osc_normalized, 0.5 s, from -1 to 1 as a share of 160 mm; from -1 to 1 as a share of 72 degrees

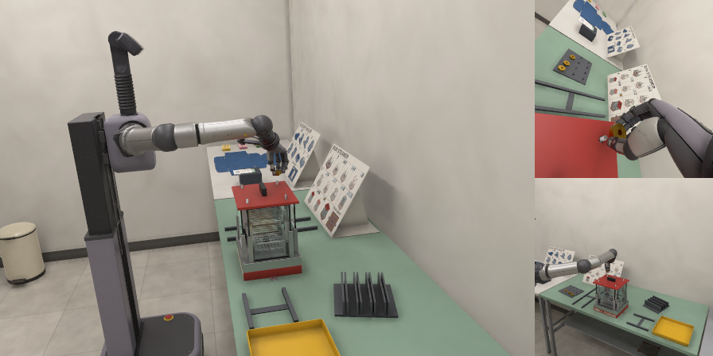R 565 -335 1078, 0 1 -100, 63 78 1, 20, tips 13 23 104, 17 55 106, 3 56 105, -11 49 102. Base. Camera 341 -1776 1503, 13 95 -29, 99 -15 -6

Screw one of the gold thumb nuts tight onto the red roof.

[0.000, 0.008, 0.000, 0.000, 0.000, 0.000, 0.88, 0.000, 0.000, 0.000, 0.000, 0.000, 0.000, 0.000, 0.000, 0.000, 0.000, 0.000, 0.000, 0.000, 0.000, 0.000]
